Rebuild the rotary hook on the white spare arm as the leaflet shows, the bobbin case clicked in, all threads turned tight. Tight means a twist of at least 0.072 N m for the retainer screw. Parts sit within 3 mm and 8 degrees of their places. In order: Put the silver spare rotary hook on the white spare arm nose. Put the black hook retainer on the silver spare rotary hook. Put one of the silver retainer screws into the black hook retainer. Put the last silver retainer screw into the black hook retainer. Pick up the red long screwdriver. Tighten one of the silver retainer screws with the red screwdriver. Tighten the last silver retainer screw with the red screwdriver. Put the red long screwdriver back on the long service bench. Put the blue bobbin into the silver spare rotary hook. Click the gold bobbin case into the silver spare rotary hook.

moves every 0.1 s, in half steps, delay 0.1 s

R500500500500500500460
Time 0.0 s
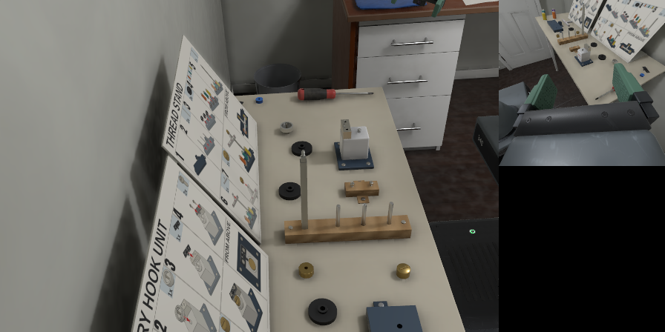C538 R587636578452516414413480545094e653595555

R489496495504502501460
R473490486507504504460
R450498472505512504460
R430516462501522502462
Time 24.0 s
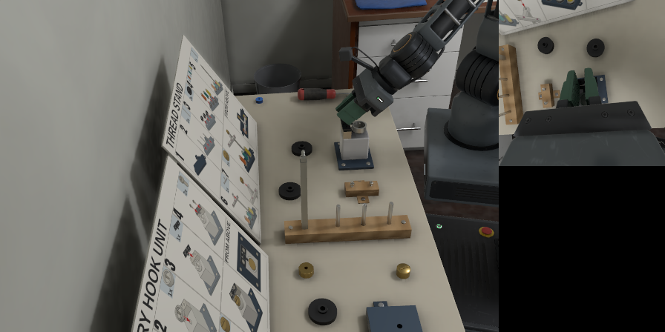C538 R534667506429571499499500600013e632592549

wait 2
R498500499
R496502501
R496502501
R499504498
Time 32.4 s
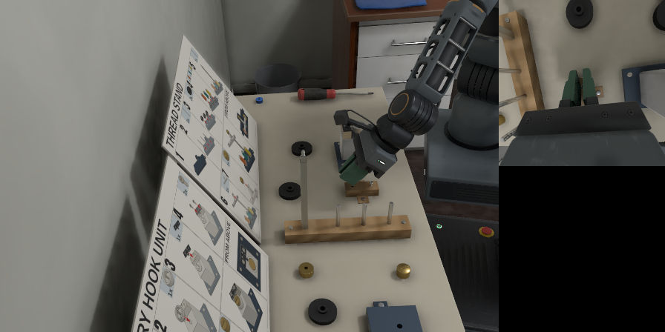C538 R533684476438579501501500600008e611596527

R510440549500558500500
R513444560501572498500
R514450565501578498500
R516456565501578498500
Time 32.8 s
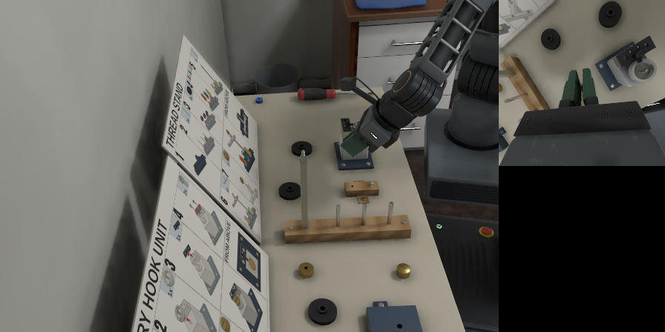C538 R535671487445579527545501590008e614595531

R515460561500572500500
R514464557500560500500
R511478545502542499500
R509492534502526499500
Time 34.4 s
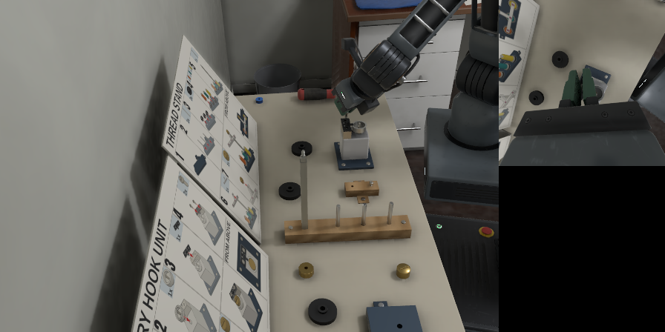C538 R535664512468579553586500551008e614594535

R497514503
hold
R500502500
hold
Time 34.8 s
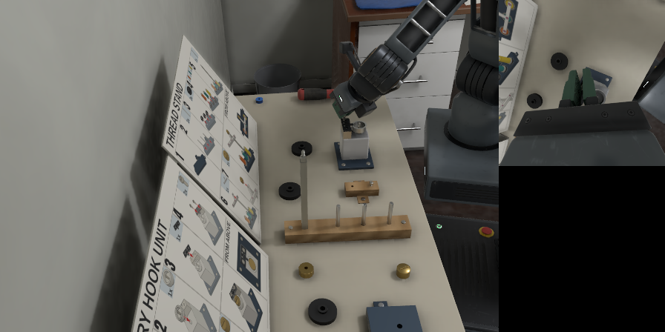C538 R534666513468579553586500551008e613594534

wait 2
R502500501
R502502501
R502504501
R500506500
R500500500
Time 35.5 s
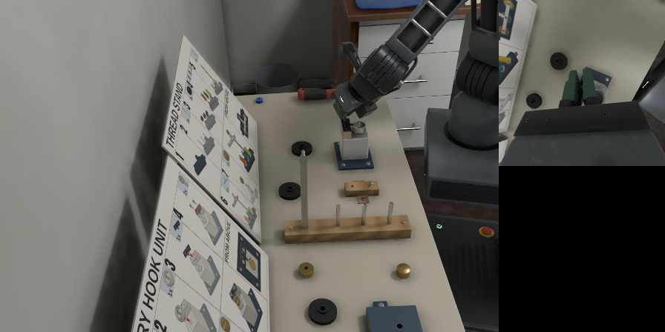C538 R534667513468579553586500551008e613594534

hold
hold
hold
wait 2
R500496500
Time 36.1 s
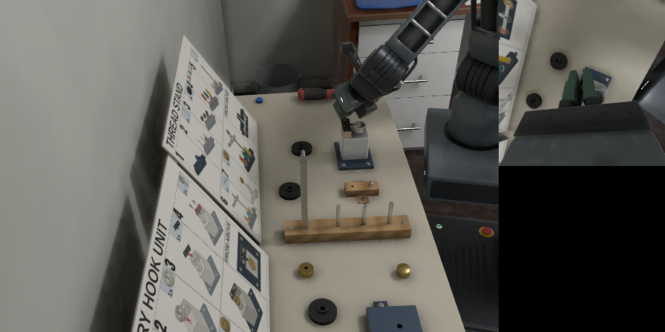C538 R534667513468579553586500551008e613594534

R500492500
R500492500
hold
hold
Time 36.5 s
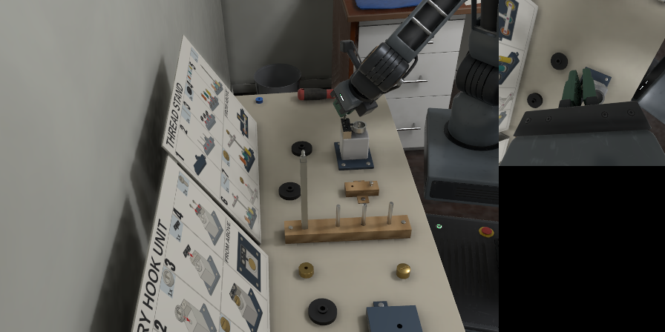C538 R535666513468579553586500551008e613594535

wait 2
R502502499
R502504499
R502504501
R499506502
R500506500
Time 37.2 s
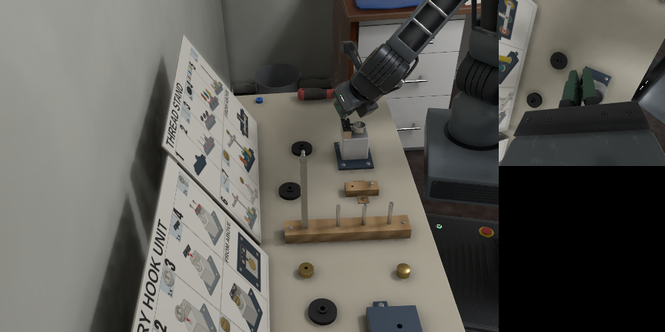C538 R535666513468579553586500551008e613594535

R500506500
R500506500
R500500500
hold
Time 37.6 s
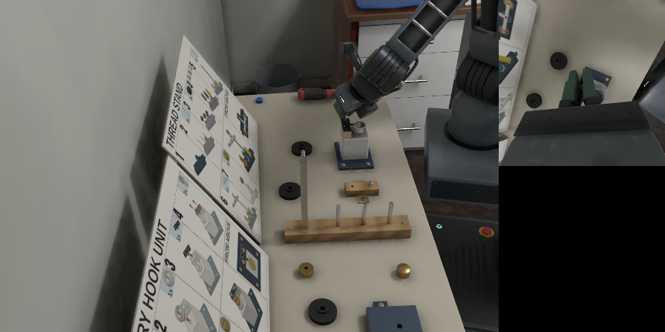C538 R535667513468579553586500551008e613594534

hold
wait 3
R500496500
R502492501
R502492501
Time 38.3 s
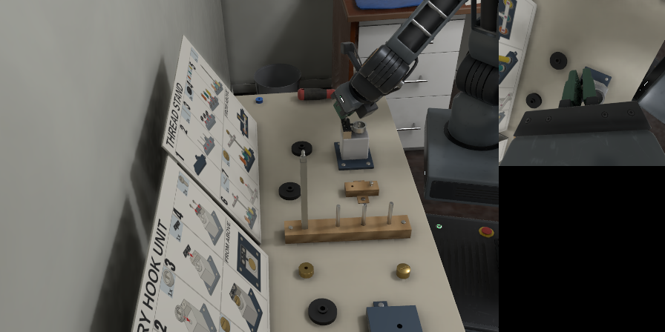C538 R535666513468579553586500551008e613594534

hold
hold
hold
R499502502
R499502504
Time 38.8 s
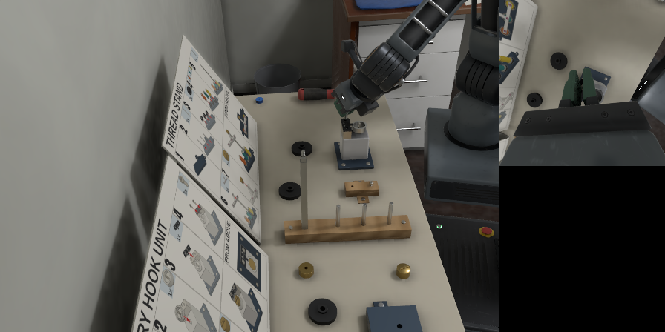C538 R535665513468579553586500551008e614594535

R499504504
R499504502
R500506500
R500506500
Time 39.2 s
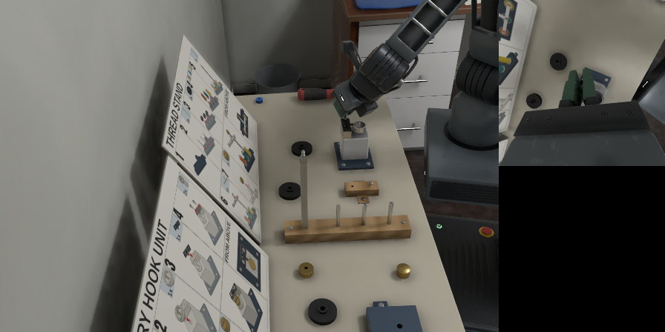C538 R535666514468579553586500551008e613594535

R500504500
R500504500
R500506500
R500506500
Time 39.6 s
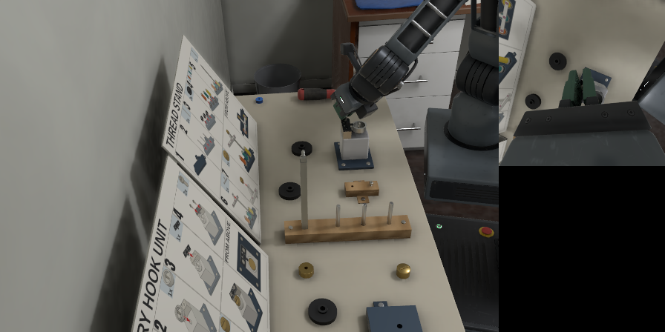C538 R535668514468579553586500551008e613594534

R500506500
R500506500
R499506502
R500500500
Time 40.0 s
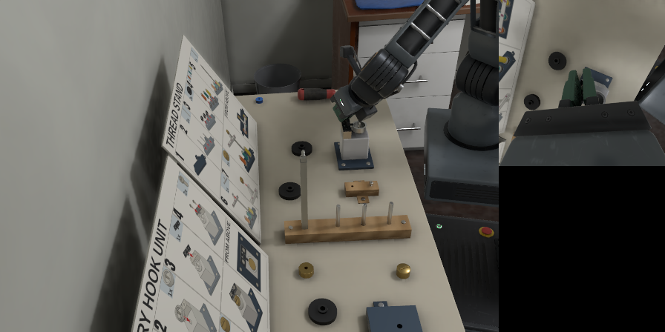C538 R535669513468579553586500551008e613594534

R502500501
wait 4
R501500502500500500510
R501500502500500500506
hold
hold
hold
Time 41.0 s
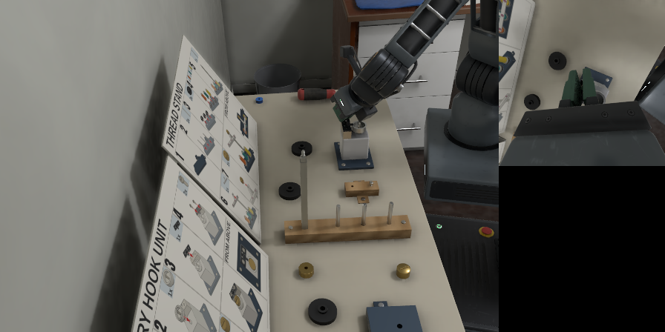C538 R535669513468579553586500551008e613594534

hold
R500500500
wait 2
R500492500
R500484500
R500476500
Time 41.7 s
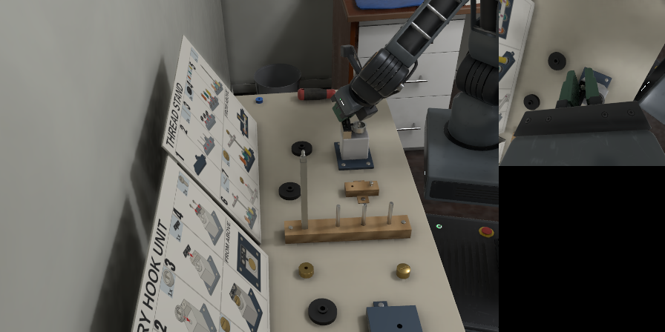C538 R535668514468579553586500551014e613594534

R501468496500498500509
R506458479500486500500
R516456455500470500500
R525480424500446500500
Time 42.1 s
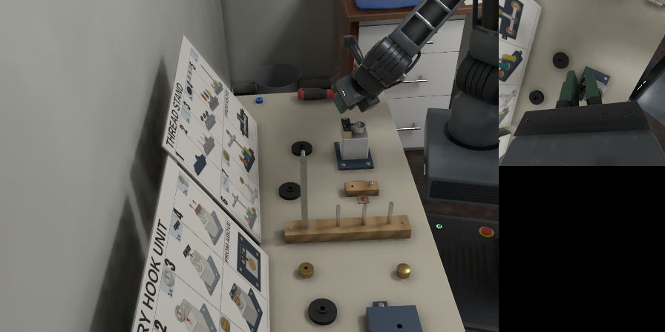C538 R535661512466579551583500555014e615594536

R530514400500426500500
R531542397499416502500
R528560406499416502500
R526568420500426500500
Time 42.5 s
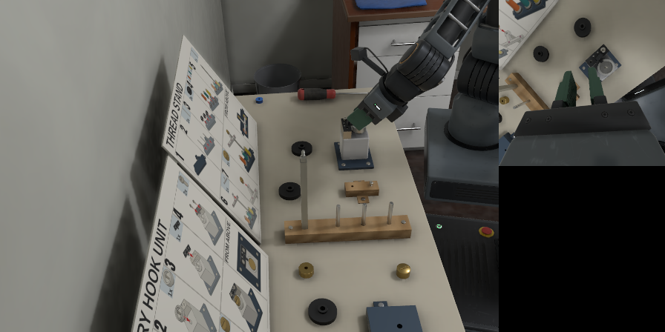C538 R541662492445579529547500589023e621593538

R522570435500440500500
R515560458498460499500
R509548476498476499500
R503528489
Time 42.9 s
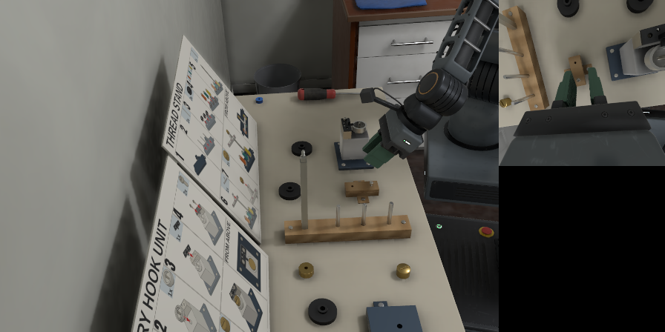C538 R546676478438578502504500600023e620593535

hold
hold
hold
hold
R490512497
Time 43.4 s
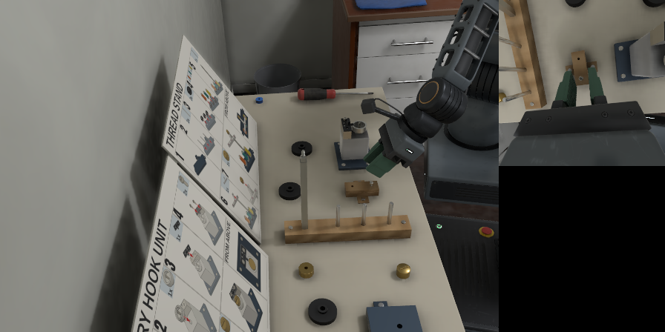C538 R546680477438579499499500600023e619593534

R483522495
R483524493
R489520495
R494518498
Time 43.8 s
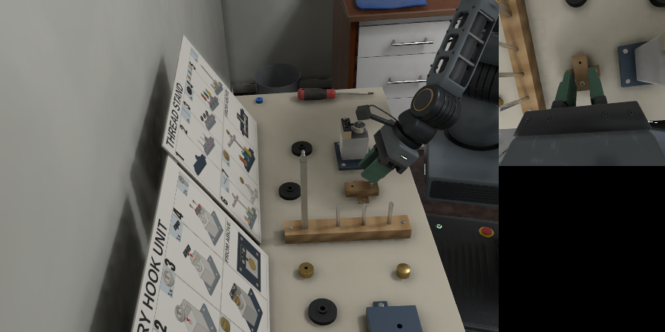C538 R543684476438579499499500600023e616594531

R498514499
R500506500
hold
hold
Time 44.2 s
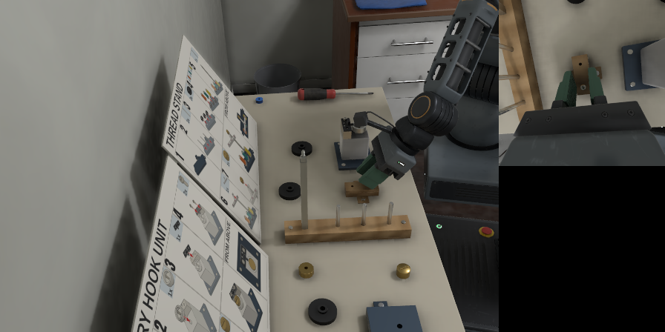C538 R543687475438579499499500600023e615595529

R500500500
R502502501500500500477
hold
hold
hold
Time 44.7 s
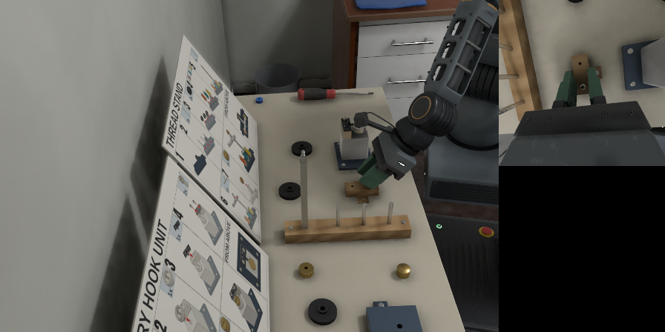C538 R543687475438579499499500600017e615595529

hold
hold
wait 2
R500490500
R499476502499496502500
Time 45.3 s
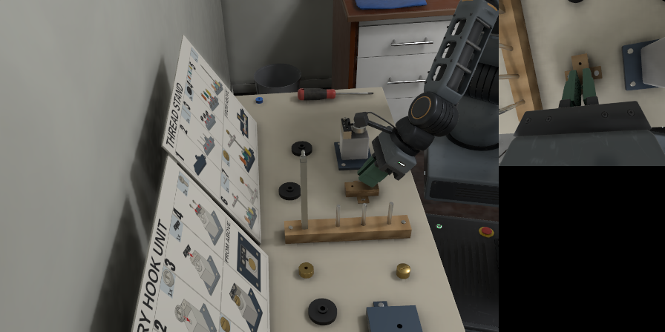C538 R543687475438579499499500600008e615595529

R497452510491484510500
R494432519483470520500
R493426536480456525500
R494430542481448528500
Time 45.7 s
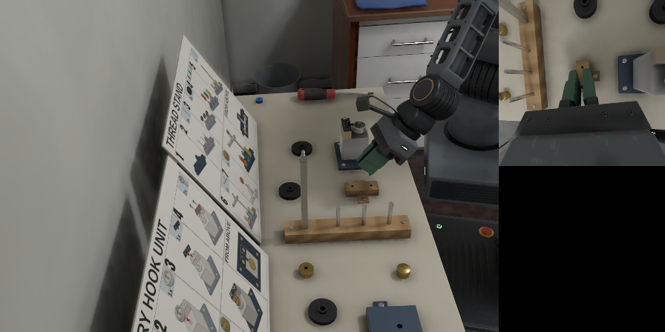C538 R542677477433573486487506599008e621593538

R498452535489460522500
R499474523497474511500
R498482514498482508500
R499482518500482506500
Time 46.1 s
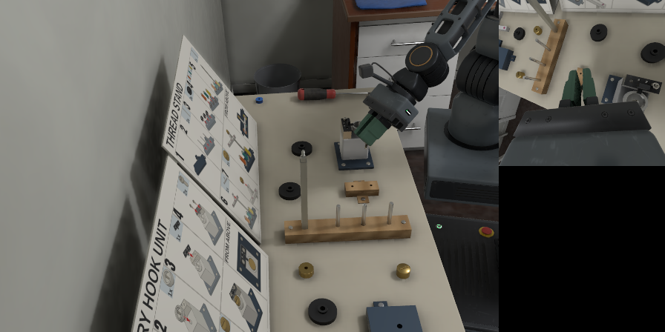C538 R542666485432561459456511589008e633593550

R499482525502476507500
R496476532504470507500
R497472545510464507500
R499472558518458503500
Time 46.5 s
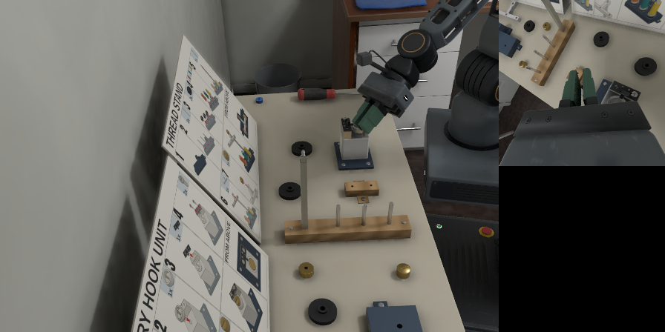C538 R541662490437558448440507580008e639593552

R499482566524458497500
R498494577531460488500
R499508573530468484500
R500522554522480482500
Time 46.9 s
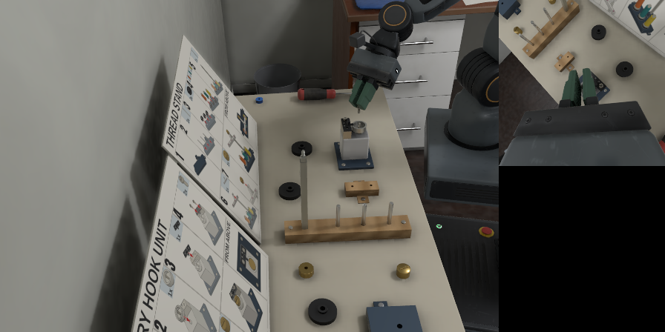C538 R542658505456568441418497558008e642594548

R500524529515490486500
R499514510
R499504502
hold
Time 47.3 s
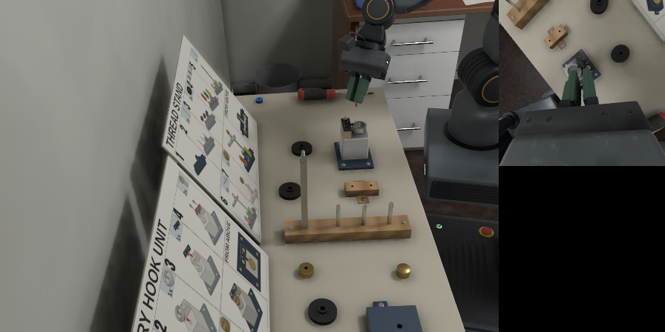C538 R542662513469579446413500549008e637593546

hold
hold
R491502483
R483502466
R478502454
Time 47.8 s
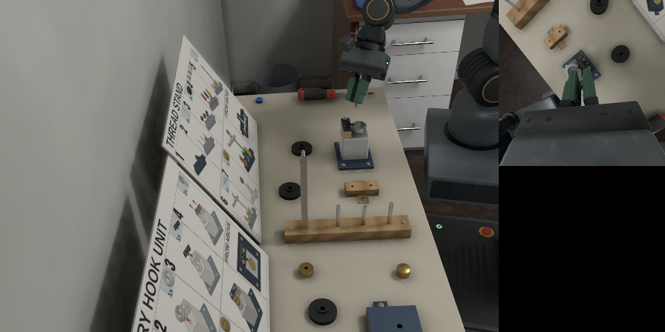C538 R541662511469579446413500549008e636593546

R479504452
R481508459
R486514471
R492514485
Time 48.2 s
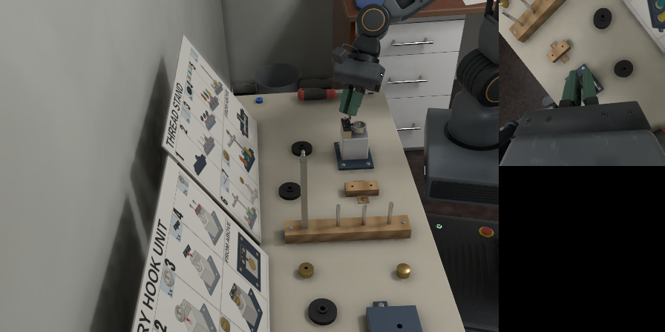C538 R536663502469579447413500549008e629592546

R495514494
R500510500
hold
hold
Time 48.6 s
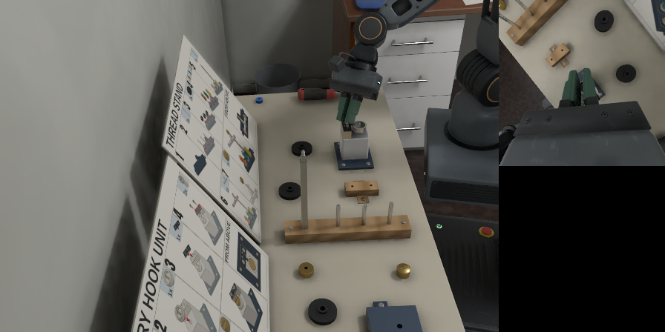C538 R535666500469579446413500549008e626592545

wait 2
R499500502
R499502502
R499504502
R498506501
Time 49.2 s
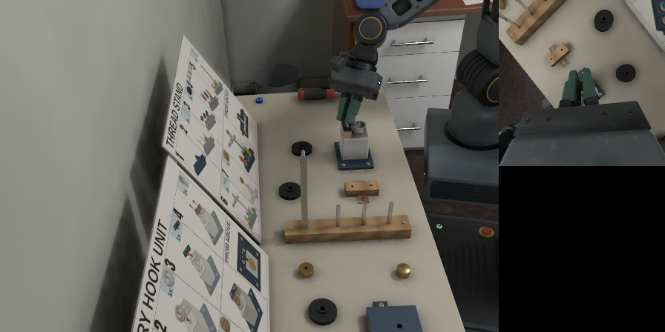C538 R535666500469579446413499549008e626592545

R500506500
R500506500
R500506500
R500510500
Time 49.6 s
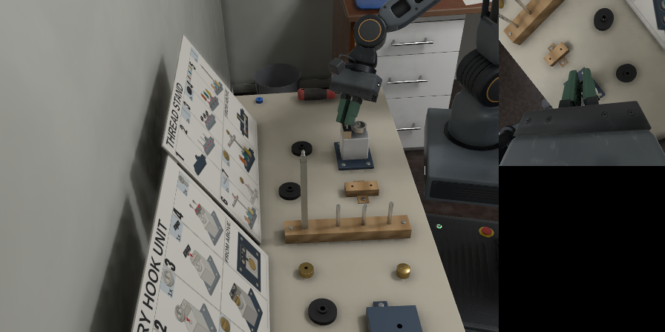C538 R535667500469579446413499549008e626592545

R500512500
R500510500
R500500500
R499500502
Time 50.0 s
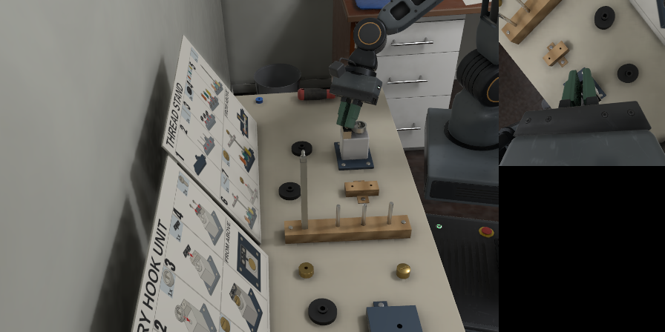C538 R535669500469578446413500549008e625592545

hold
hold
hold
hold
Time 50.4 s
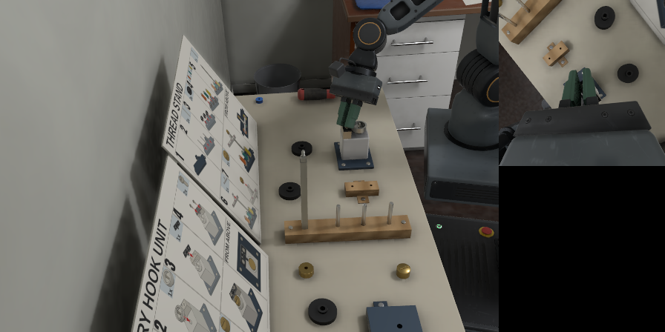C538 R535669500469578446413500549008e625592545

R498500501500500500510
R498500501500498500506
hold
hold
hold
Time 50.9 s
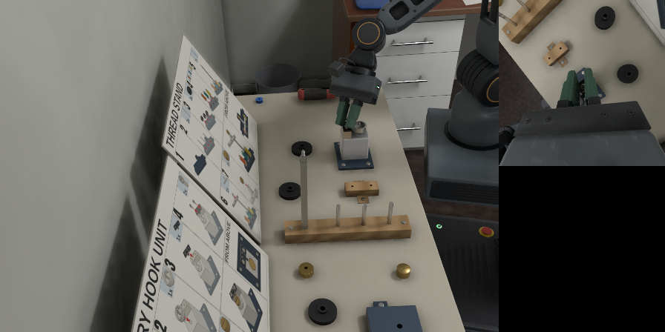C538 R535669500470578446413500549017e624592545

hold
hold
hold
R502492501
R502484501
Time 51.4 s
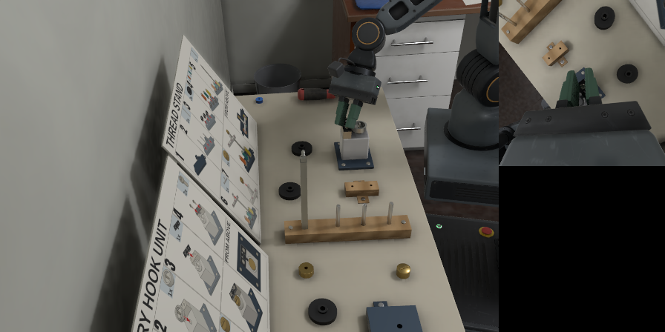C538 R535669500470578446413500549014e624592545

R500476500
R499472504500498500532
R494472525500484500500
R490480553502468499500
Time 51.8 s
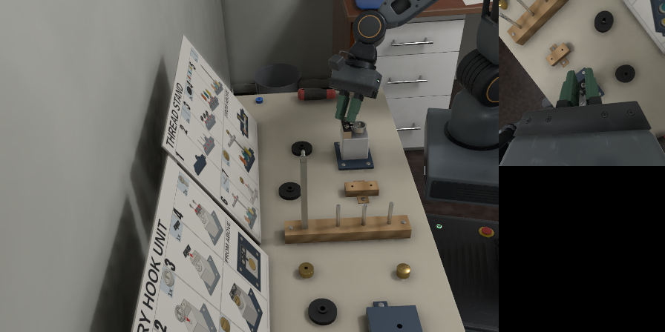C538 R535664500470578446412500548014e627592545

R485498577504446499500
R486516588506426500500
R485526590506416502500
R487528586506412502500
